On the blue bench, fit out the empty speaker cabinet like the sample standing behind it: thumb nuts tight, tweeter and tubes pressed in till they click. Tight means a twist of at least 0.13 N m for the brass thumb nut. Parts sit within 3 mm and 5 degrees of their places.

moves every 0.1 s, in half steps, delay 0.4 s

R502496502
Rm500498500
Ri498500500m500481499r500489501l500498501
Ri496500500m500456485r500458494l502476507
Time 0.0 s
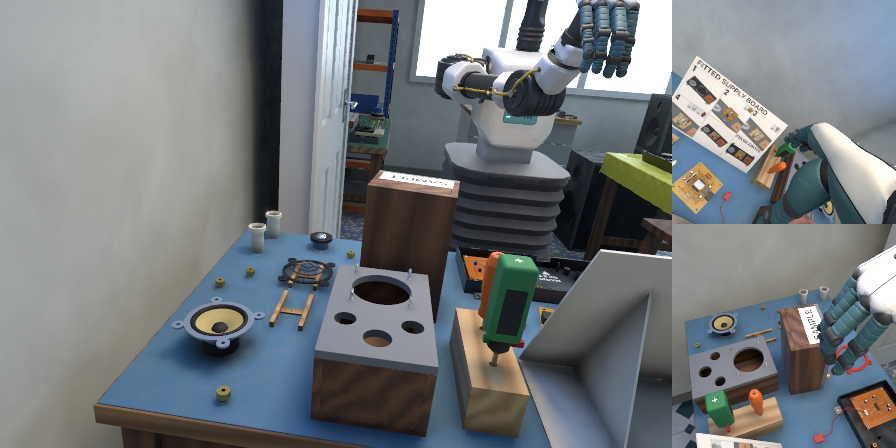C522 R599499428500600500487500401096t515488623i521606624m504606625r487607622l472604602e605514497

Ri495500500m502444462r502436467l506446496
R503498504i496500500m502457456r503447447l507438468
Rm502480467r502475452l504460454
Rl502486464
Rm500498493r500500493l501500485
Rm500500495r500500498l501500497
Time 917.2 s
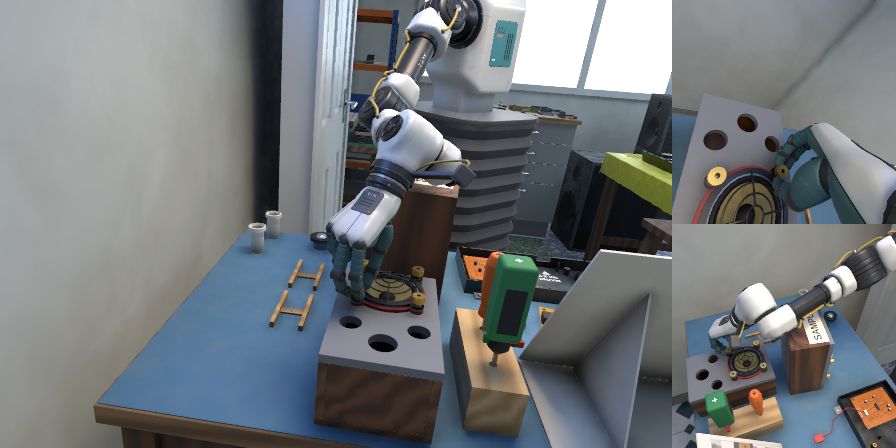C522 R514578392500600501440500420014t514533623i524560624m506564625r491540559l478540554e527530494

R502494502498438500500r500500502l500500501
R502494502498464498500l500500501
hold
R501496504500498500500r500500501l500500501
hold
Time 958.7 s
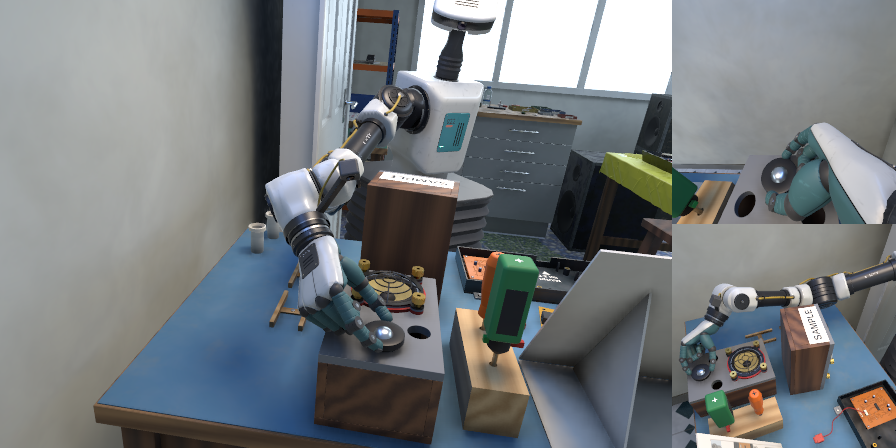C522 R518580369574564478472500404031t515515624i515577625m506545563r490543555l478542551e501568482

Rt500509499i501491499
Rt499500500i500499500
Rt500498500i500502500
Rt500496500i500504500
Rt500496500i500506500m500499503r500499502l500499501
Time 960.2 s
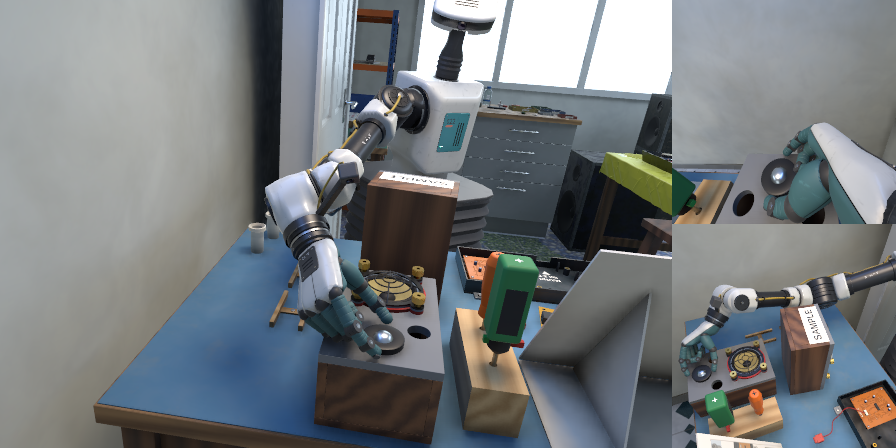C522 R518581369574564478472500404039t515510624i514584625m506543573r490540564l478539557e501568482

hold
hold
hold
Rt500506500i500494500
Rt500512500i500488500
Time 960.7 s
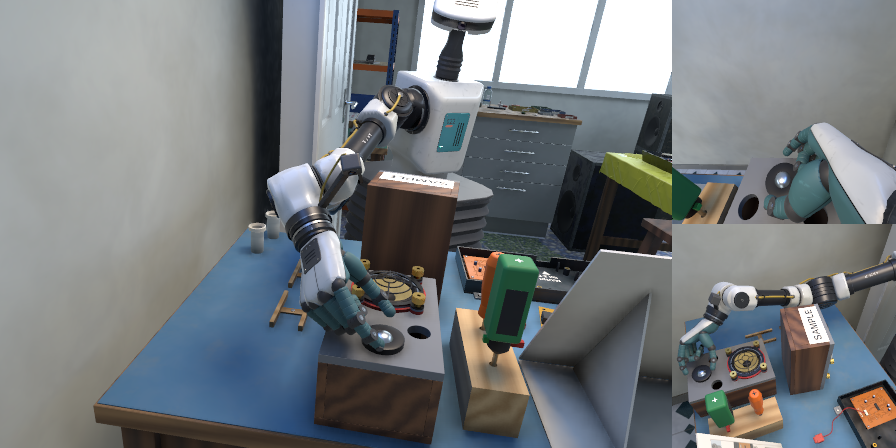C522 R519577369574564478472500404038t515510624i514584625m506543574r490540566l479539559e502567481

hold
Rt500510500i500489500
Rt500502500
Rt500502500
Rt500503500i500498500
Rt500507499i501492498m500500499r500500499l500500499
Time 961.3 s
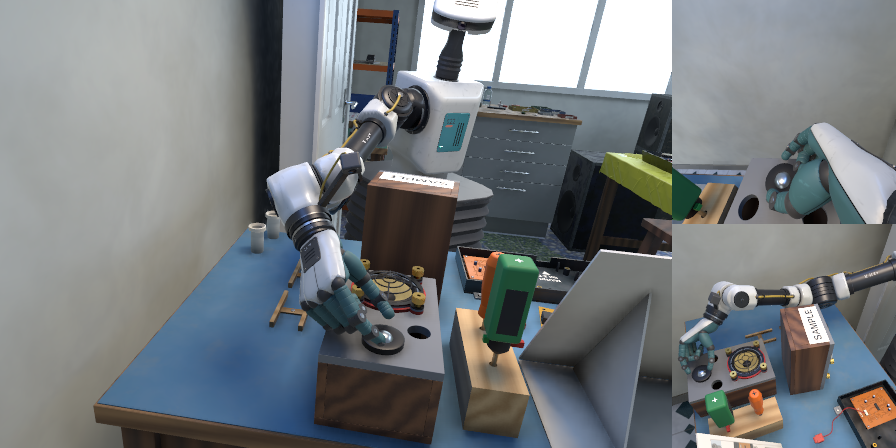C522 R519577369574564478472500404024t515519624i515574626m506543574r490540566l479539559e502567481

Rt500503500i500499500m500501500r499500500l500499500
Ri500501500m500500501
Rm500500501l500500501
hold
Rr500501500
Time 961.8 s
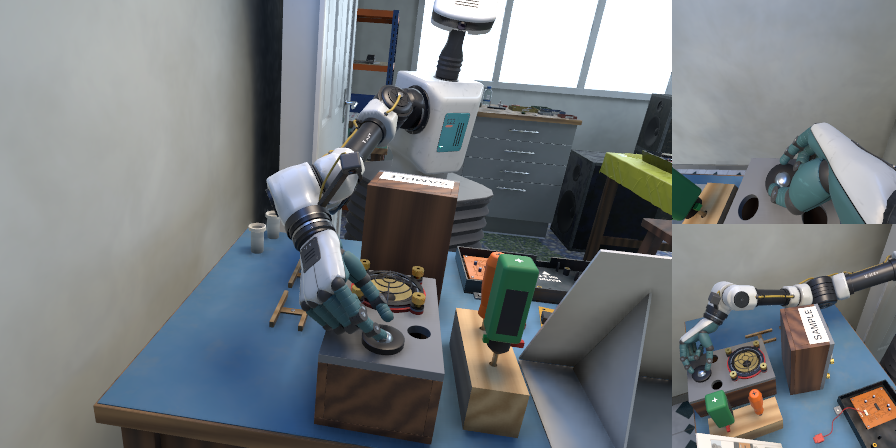C522 R519577369574564478472500404015t515525624i515567625m506543574r490540566l479539559e502567481

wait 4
R503504504
R503514504
R501520504
R501520504
R501526506
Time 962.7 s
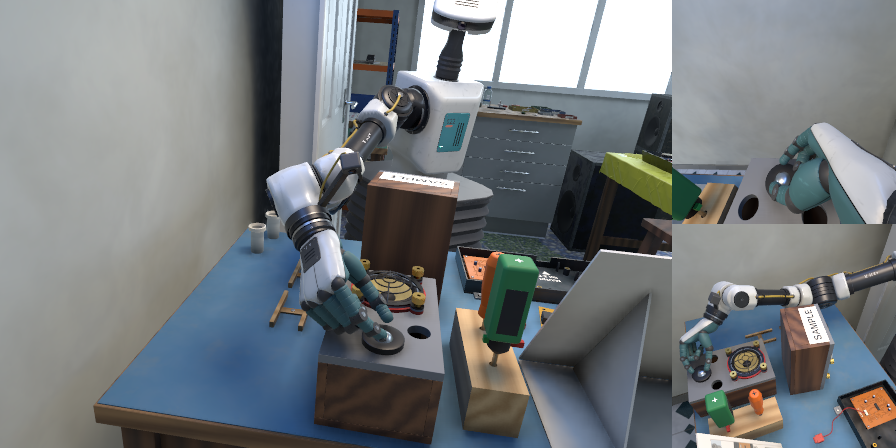C522 R519577369574564478472500404014t515526624i515567625m506543575r490540566l479539560e502567481

R503534504502500500500
R503540504t496499500
R503548504i498500500
R505552503t493499500
R504556501t491499500
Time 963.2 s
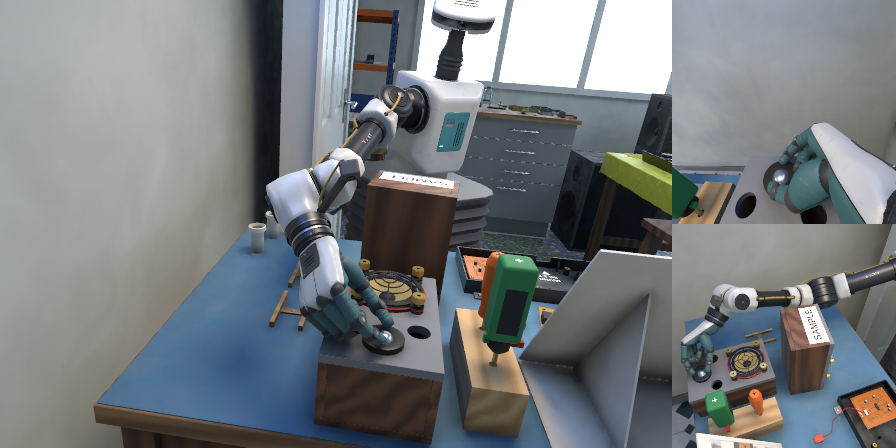C522 R519580369574563477472499404014t518527624i516567625m506543575r490540566l479539560e502568482

Rt494502499i498499499
R506554501t495509498i498492498m500500497r500500498l500500498
Rt495516496i499486496r500500497l501500497
Rt496525492i500477492m500500497
Rt498529488i502470488m500500497r500500497l501501497
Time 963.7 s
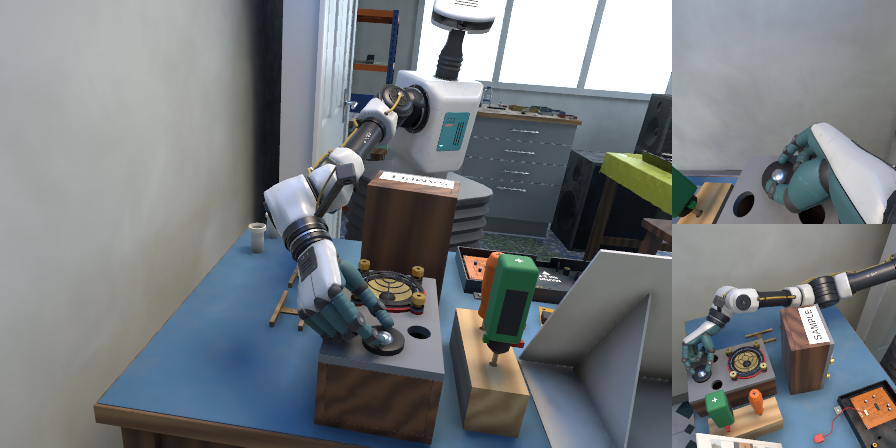C522 R518580369575561475471496404014t521527624i518567625m506543575r490540566l479539560e501568482

R509538506t497523490i501473489l500500499
R507516505t496511496i500485496m500500501r500500501l500500501
R507492503t494494501i498508503m500500504l500499502
R509464502t492488502i496513503
R507444505t492487502i496516503r500500502l500500502
